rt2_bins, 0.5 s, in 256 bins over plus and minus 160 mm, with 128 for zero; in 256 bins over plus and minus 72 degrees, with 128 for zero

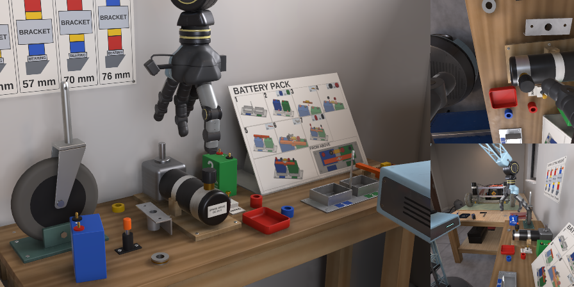R 474 446 1002, 0 0 -100, 100 9 0, 106, tips 0 -70 176, 30 125 157, 0 59 178, -30 125 157. Camera -508 786 1286, 89 -35 -28, -36 -93 1

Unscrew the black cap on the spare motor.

0 144 113 117 128 128 36 139 128 138 128 128 128 128 128 114 128 128 128 128
